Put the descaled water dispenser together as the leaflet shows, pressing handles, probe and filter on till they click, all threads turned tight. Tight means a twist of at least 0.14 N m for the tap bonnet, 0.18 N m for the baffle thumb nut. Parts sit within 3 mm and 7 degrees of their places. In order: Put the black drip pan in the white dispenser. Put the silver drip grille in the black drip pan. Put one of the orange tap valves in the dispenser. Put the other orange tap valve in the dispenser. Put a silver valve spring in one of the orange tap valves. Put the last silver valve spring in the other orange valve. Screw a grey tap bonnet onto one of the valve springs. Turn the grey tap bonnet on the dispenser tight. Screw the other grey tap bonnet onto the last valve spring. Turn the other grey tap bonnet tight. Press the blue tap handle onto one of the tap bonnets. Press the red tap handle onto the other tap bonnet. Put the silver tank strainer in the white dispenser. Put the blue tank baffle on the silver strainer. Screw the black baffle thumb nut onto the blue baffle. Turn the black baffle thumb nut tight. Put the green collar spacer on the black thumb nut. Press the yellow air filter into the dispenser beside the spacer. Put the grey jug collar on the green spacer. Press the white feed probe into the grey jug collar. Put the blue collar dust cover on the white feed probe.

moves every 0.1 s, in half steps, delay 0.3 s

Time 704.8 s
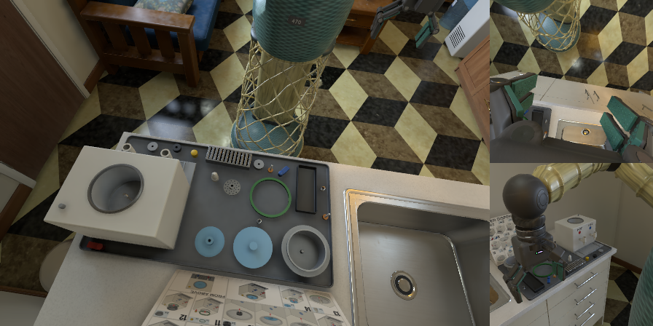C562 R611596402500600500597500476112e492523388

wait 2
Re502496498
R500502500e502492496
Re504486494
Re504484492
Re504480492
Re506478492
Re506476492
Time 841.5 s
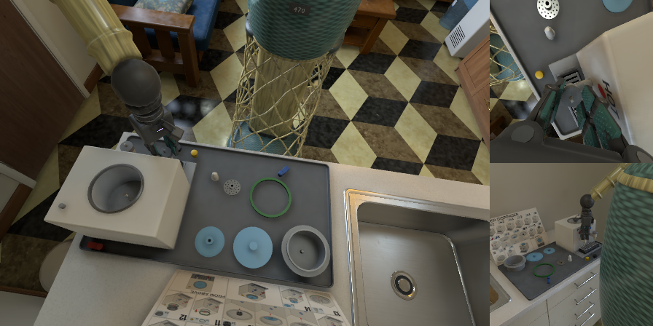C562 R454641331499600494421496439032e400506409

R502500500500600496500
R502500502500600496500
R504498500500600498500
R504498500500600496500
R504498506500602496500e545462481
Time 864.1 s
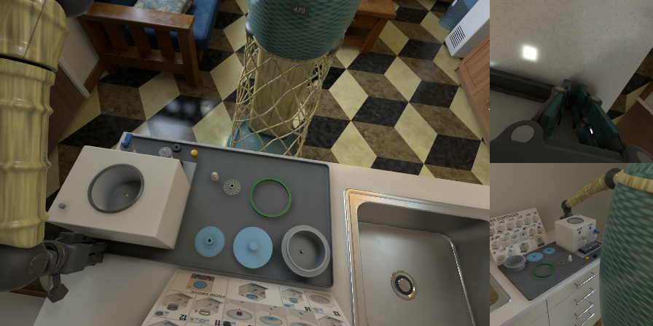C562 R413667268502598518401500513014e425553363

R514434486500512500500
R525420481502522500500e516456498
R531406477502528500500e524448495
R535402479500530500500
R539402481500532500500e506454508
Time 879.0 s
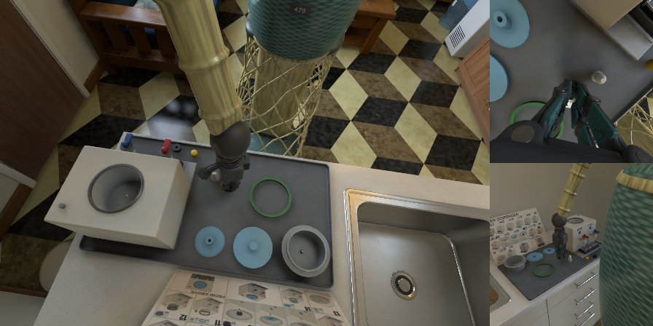C562 R497655316499600499478501598012e464493367

R455402475
R447406474e448470556
R441412474e450476554
R429424474e447486550
R417438474e445496546
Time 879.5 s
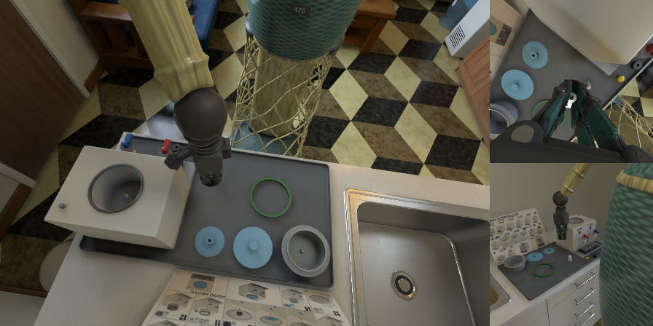C562 R484628310500600499478501598012e447482383

R405456477500500500500e443508538
R397472479e445516530
R393488479e447522524
R395498481e451528517
R401508483e456530513
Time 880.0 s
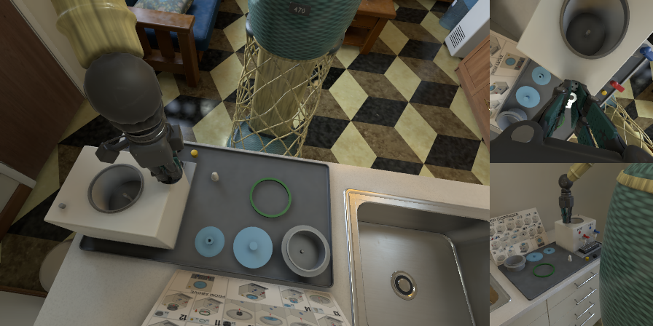C562 R461612303500600499478501598012e431482395

R415514485e464530507
R444526492e478526497
R472536497e490522488
R492550498e497524480
R502562500e499528472
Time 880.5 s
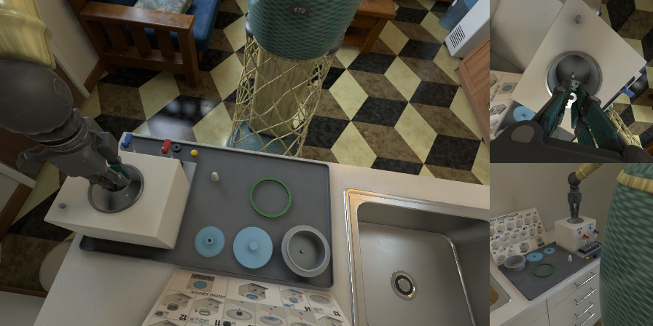C562 R436615299500600499478501598012e420491398

R502560500e501526474
R502546500e501520480
R502524500e500512490
Re500502498
hold
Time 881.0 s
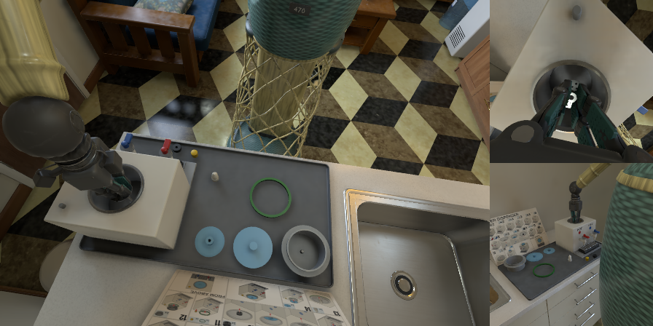C562 R435630298500600499478501598012e419497392

hold
hold
hold
R500506500
R502512500
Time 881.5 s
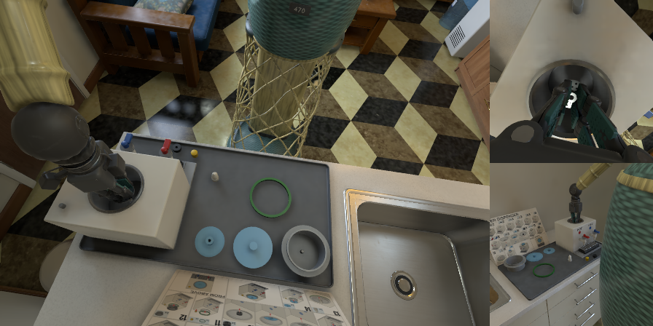C562 R435631298500600499478501598012e419498392

R502514500
R500510498
R500506500
hold
hold
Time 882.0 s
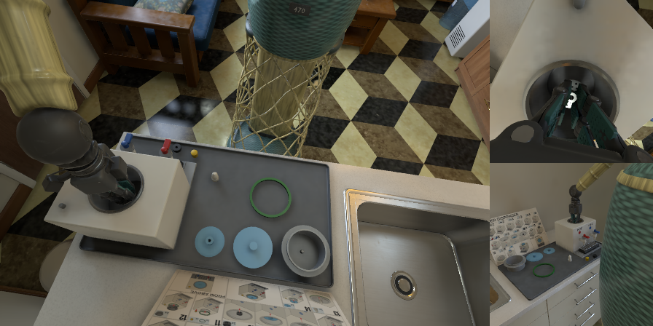C562 R435633298500600499478501598012e419499390

hold
R500512500
R500524500
R500536500
R500540500
R500532500
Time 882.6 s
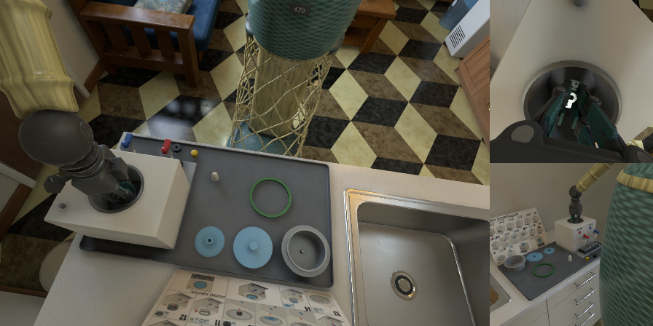C562 R435635298500600499478501598012e419501389

R500522502500502500511
R500510500
R500504500500500500500
R502500500
hold
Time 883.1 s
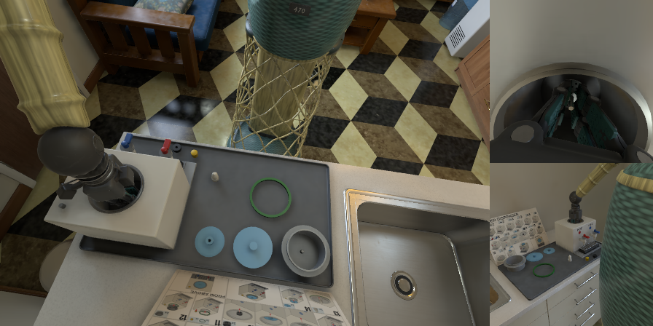C562 R435644298500600499479501598018e419505386

hold
hold
R502478500
R502454500
R500426500
R502410502
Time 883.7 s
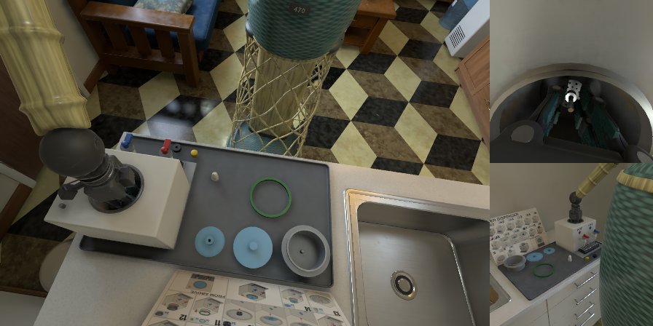C562 R435644298500600499479501598023e419504387

R502410500e505456534
R506424498500498500510e509462526
R522444493
R542460487502496500500
R567470480502494500500
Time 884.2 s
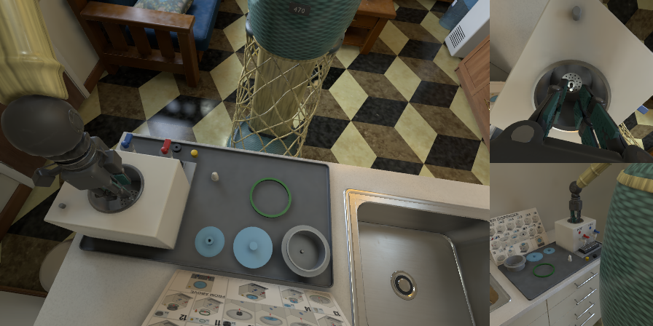C562 R435623298500600499479501598023e419493395

R589478473500494500500
R601488471500494500500
R603500469500494500500
R599512469500494500500
R593526467500494500500
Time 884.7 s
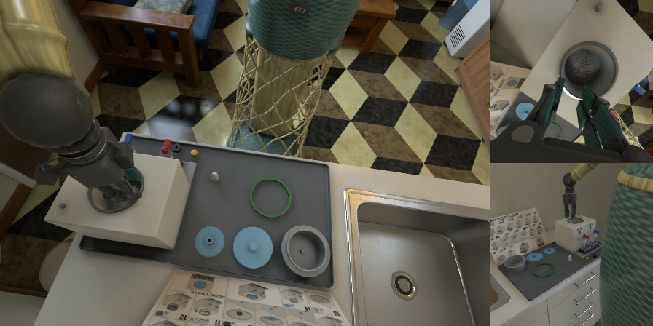C562 R452614293500600499474501597033e429489390

R579544470500494500500
R565560472e544532447
R547578477500496498500e538542445
R535590477498494500500e528554447
R525598479498494500500e522562449
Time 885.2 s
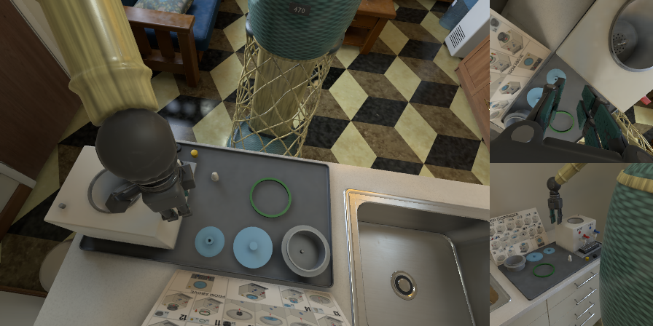C562 R477621285499600500469500595033e443494375

R519602481500494500500e519566451
R514598484e517566455
R510590486498496500500e513562464
R506568490e509548474
R504544492498498500500e508532484
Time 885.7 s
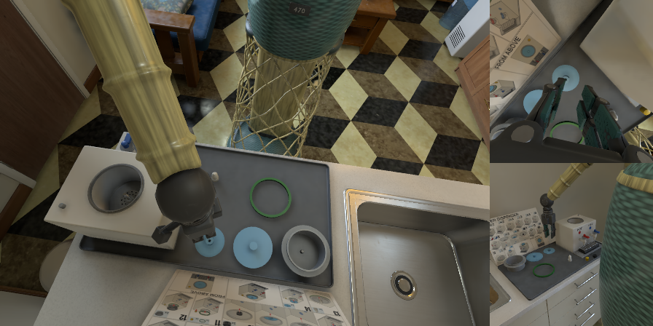C562 R485647279500600500464500593033e450511361

R502522498e504516492
Re500504498
hold
hold
R500512500
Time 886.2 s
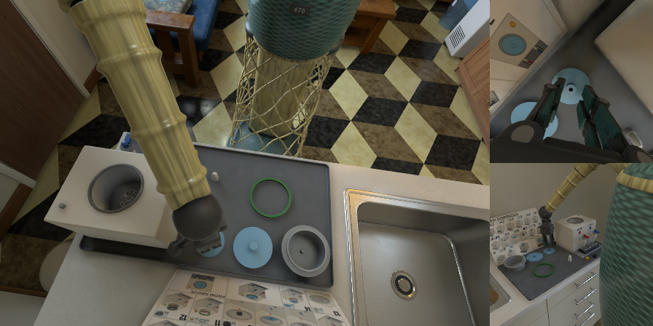C562 R487660277500600499462500593033e452519357

R500526498
R502530498
R502528500
R502522502
R500518502
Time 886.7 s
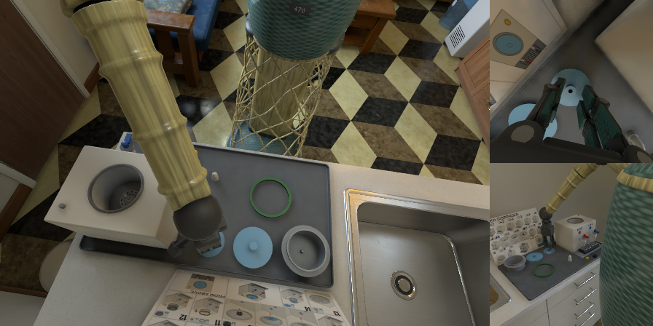C562 R486664277500600499462501593033e452522356

hold
R500504500
R502500500500498500467
hold
hold
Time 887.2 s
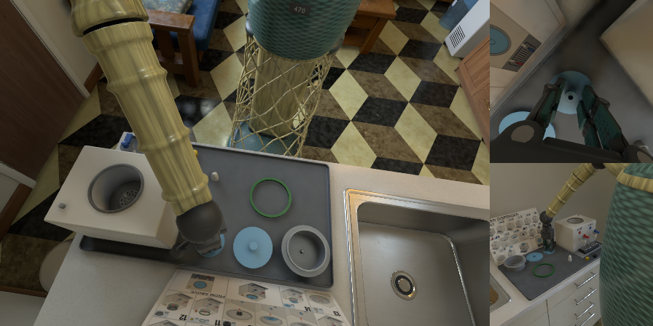C562 R486669277500600499462501593033e453525354

hold
hold
hold
R500478500
R498452502
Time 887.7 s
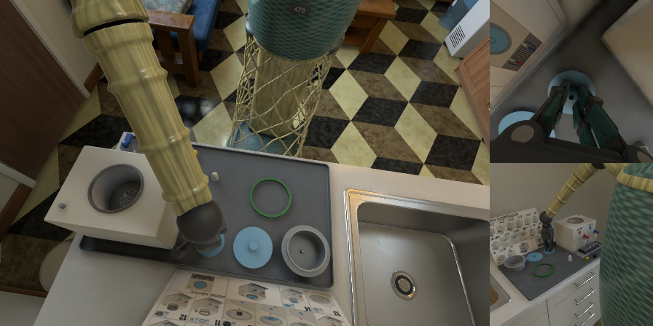C562 R487669277500600499462501592017e453525354

R496422508e493442526
R496404514
R494394516
R490394516
R486394516
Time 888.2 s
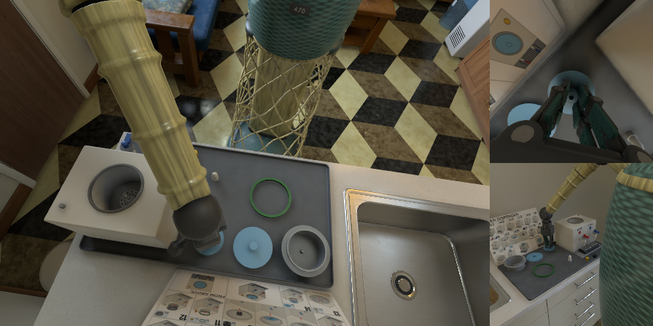C562 R486657278500600499462501592017e451514360

R481394519
R473398521e474440555
R461406523e470446557
R441424526e458458559
R423442530e448472560
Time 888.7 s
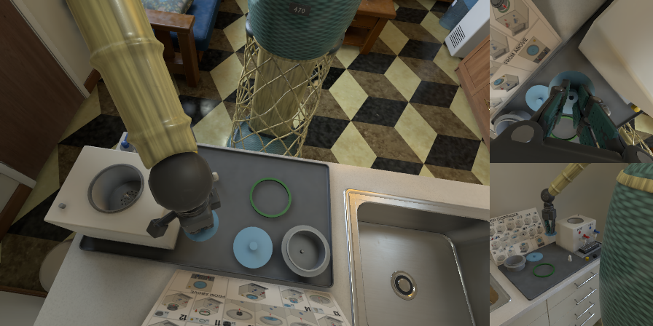C562 R482628283500600499462501592017e444495374

R409464531e442486558
R401478531e440494554
R399492531e439502550
R401500531500500500500e443506546
R407512529e451514537
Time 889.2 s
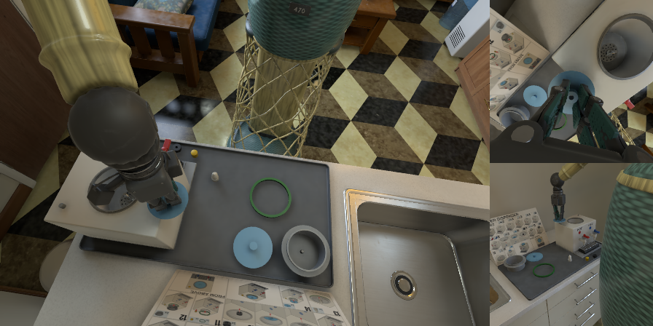C562 R462611291500600499462501592017e430489389

R419520522e459516529
R446530516
R474538507
R492554502
R500562500
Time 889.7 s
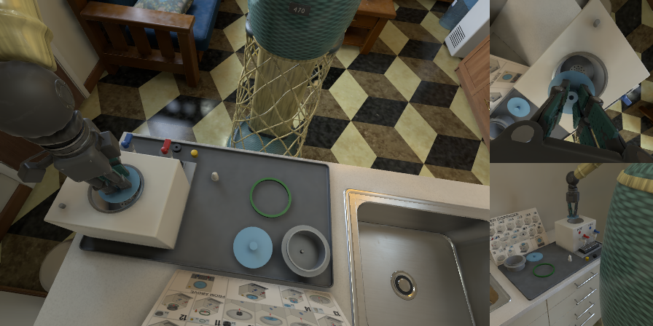C562 R437614298500600499462501592017e417492399

R502556500
R502542500
R502522502
R502506502
hold
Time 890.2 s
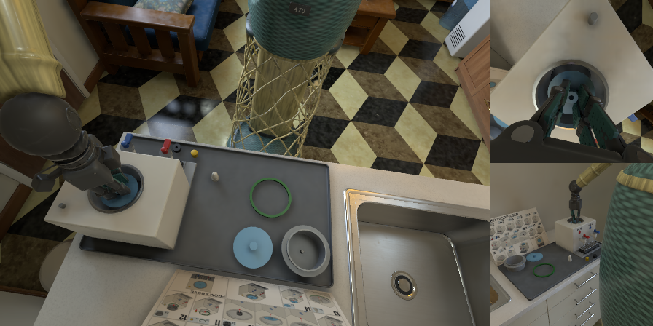C562 R435628298500600499462501592017e416499393

hold
hold
hold
hold
R504498500
hold
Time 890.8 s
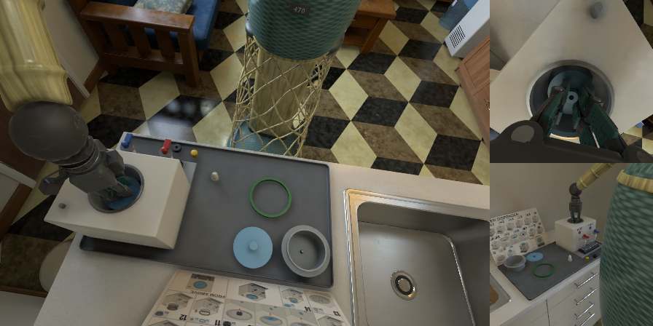C562 R435630298500600499462501592017e416499393

hold
hold
R500506500
R500514500
R500516500
R502512500
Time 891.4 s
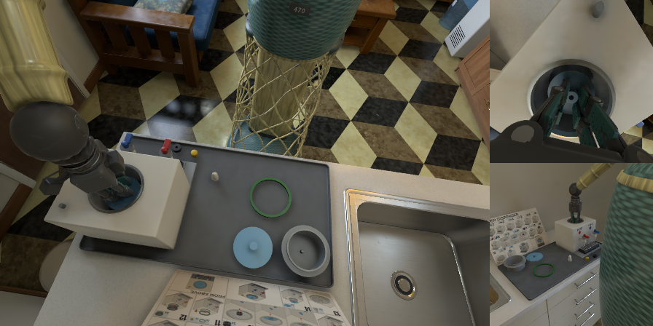C562 R435630298500600499462501592017e416499393

R502506500
hold
hold
R500514500
R500528500
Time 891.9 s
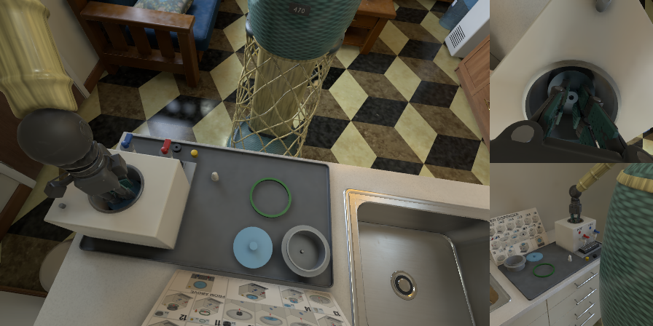C562 R435633298500600499462501592017e416501391

R500532500
R502526500500500500511
R502516500
hold
hold
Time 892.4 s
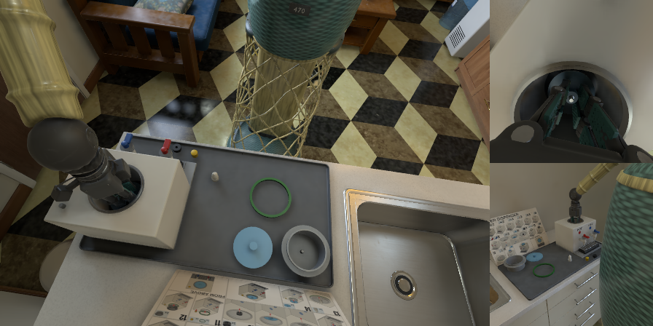C562 R435640298500600499462501592017e416504389

hold
hold
hold
hold
hold
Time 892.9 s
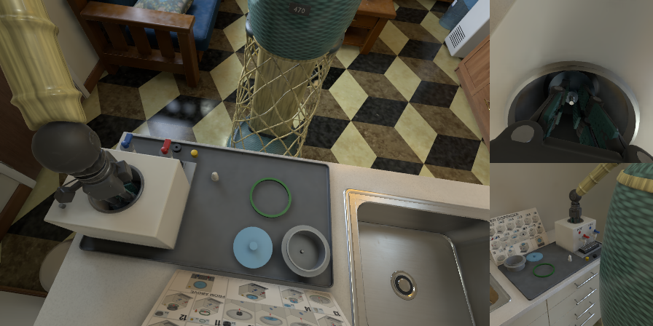C562 R435640298500600499462501592028e416505389

hold
R500478500
R500454500
R502430502
R502418502500500500511e503458532
R502422502e503462530
R502438508502494500500e499472528
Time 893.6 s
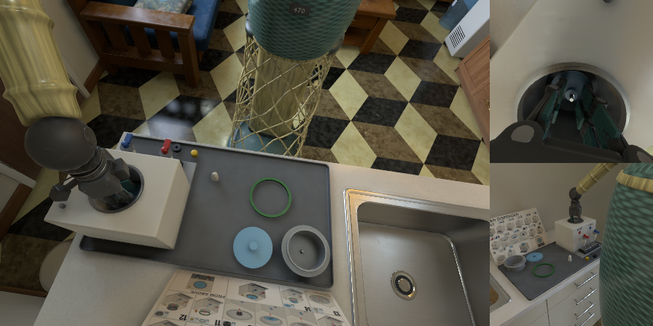C562 R435636298500600499462501592028e416502391

R503456528502476500500e485480538
R504468552500460500500e472484553
R506480578500450500500e460486569
R509490596500444500500e454490577
R511502602500444500500e454496577
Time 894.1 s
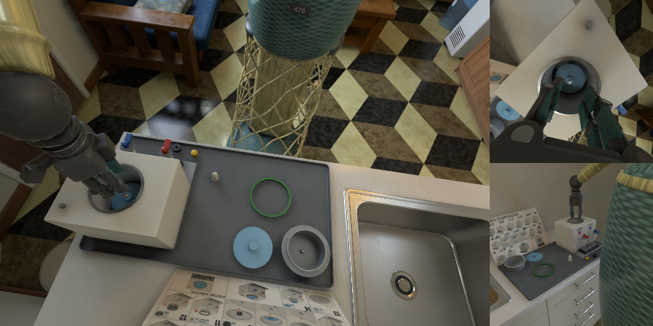C562 R436617302500600499451500587039e413493403

R513514602502448500500e456504573
R513528598502450498500e460512563
R515538594502450498500e462516555
R517550588502450500500e465522541
R518560579500450500500
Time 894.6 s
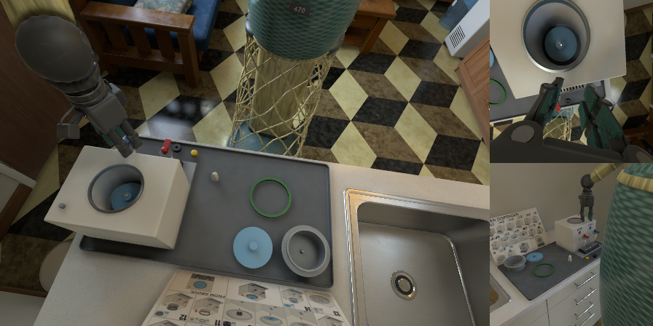C562 R438617328499600499415500553039e401492424

R524572567500452500500
R528580553502452500500
R531588533502452500500
R535592517500452500500
R536588507500456500500
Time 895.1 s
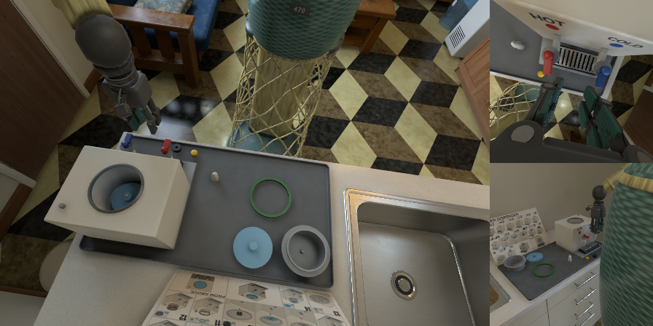C562 R443633350500600499400500508039e394500428

R534580501500462500500
R526562497498472500500
R518540497498480500500
R508518498
hold
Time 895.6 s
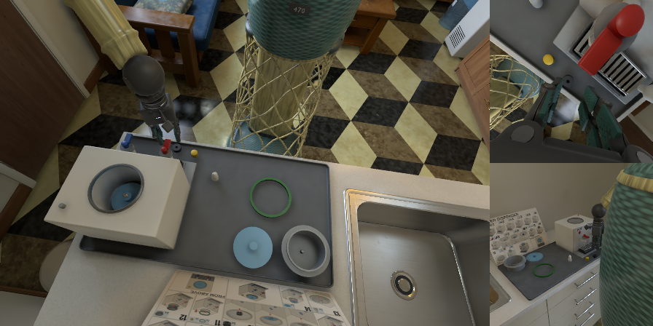C562 R451657353500600500405500468039e397510410

hold
hold
R500514500
R500530500
R500532500
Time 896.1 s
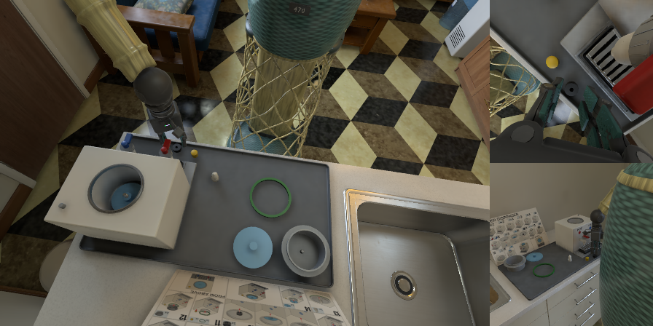C562 R453661353500600499407499462039e398511408

R500526500
R500514502
hold
R502498500
R502498500500500500461
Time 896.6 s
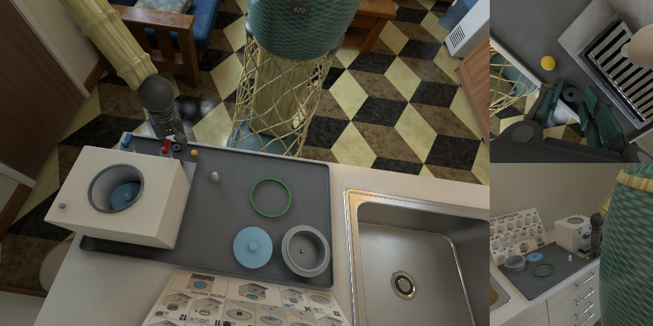C562 R453668352500600499407499462039e398516404

hold
R500500500
hold
hold
hold
